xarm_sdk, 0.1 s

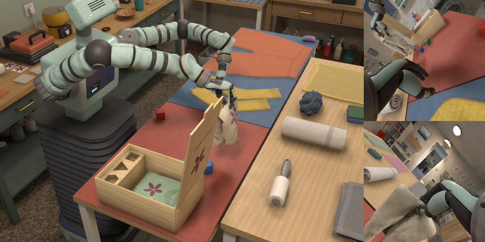R 681 -12 262, 37 6 -93, 92 13 38, 2, tips 12 25 105, 18 39 105, 4 40 106. L 520 276 122, 3 -8 -100, -34 94 -9, 31, tips 13 -18 104, 18 -61 105, 3 -61 105. Base. Camera 1076 -1083 1004, -39 71 -58, 89 46 -3
right.set_servo_cartesian([681.3, -12.3, 261.6, 157.8, -0.2, 97.9])
right.set_gripper_position(22)
right.move_thumb(11.5, 25.0, 104.6)
right.move_index(18.0, 39.4, 104.6)
right.move_middle(4.0, 39.9, 106.0)
left.set_servo_cartesian([520.4, 276.0, 121.7, -175.0, 0.1, -160.1])
left.set_gripper_position(322)
left.move_thumb(12.6, -17.7, 104.4)
left.move_index(17.9, -60.7, 105.1)
left.move_middle(3.0, -61.0, 105.2)
base.move(0.0, 0.0, 0.0)

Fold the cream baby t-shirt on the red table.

right.set_servo_cartesian([680.9, -13.1, 262.1, 157.8, -0.2, 97.9])
right.set_gripper_position(0)
right.move_thumb(15.5, 52.4, 93.6)
right.move_index(15.2, 23.1, 95.8)
right.move_middle(4.2, 29.7, 99.9)
left.set_servo_cartesian([520.3, 276.0, 121.8, -175.0, 0.2, -160.1])
left.set_gripper_position(324)
left.move_thumb(12.7, -17.8, 104.4)
left.move_index(18.0, -60.7, 105.1)
left.move_middle(3.1, -60.9, 105.0)
